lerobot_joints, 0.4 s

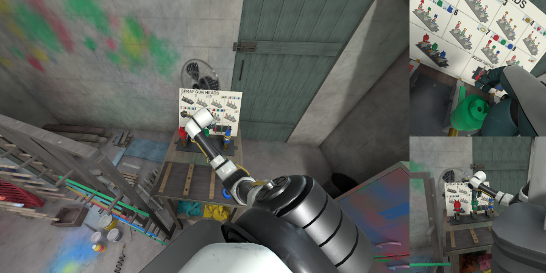R joints 21 20 91 -9 -86 54, 516 -438 971, 8 2 -100, 54 -84 3, 81, tips 15 -1 125, 24 95 126, 7 94 125, -10 40 66, -22 39 59. Torso joints 433. Base. Head -40 45. Camera 55 -56 1538, 54 -45 -71, -64 -77 0
{"j1.pos": 21.3, "j2.pos": 20.4, "j3.pos": 91.1, "j4.pos": -9.2, "j5.pos": -86.4, "j6.pos": 53.7, "grip.pos": 84, "thumb_x.pos": 14.7, "thumb_y.pos": -1.3, "thumb_z.pos": 124.5, "index_x.pos": 23.7, "index_y.pos": 95.1, "index_z.pos": 125.6, "middle_x.pos": 6.5, "middle_y.pos": 94.4, "middle_z.pos": 125.3, "ring_x.pos": -9.8, "ring_y.pos": 39.9, "ring_z.pos": 66.0, "little_x.pos": -21.7, "little_y.pos": 38.6, "little_z.pos": 59.1, "t1.pos": 433.0, "forward.pos": 0.0, "left.pos": 0.0, "turn_left.pos": 0.0, "pan.pos": -39.7, "tilt.pos": 45.3}

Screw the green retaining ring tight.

{"j1.pos": 23.4, "j2.pos": 20.2, "j3.pos": 88.2, "j4.pos": -9.5, "j5.pos": -86.7, "j6.pos": 52.3, "grip.pos": 85, "thumb_x.pos": 15.1, "thumb_y.pos": -1.6, "thumb_z.pos": 124.3, "index_x.pos": 24.0, "index_y.pos": 95.7, "index_z.pos": 125.0, "middle_x.pos": 6.5, "middle_y.pos": 94.6, "middle_z.pos": 125.9, "ring_x.pos": -9.9, "ring_y.pos": 40.4, "ring_z.pos": 65.5, "little_x.pos": -21.5, "little_y.pos": 38.6, "little_z.pos": 59.1, "t1.pos": 433.0, "forward.pos": 0.2, "left.pos": 0.0, "turn_left.pos": 0.0, "pan.pos": -39.7, "tilt.pos": 45.3}
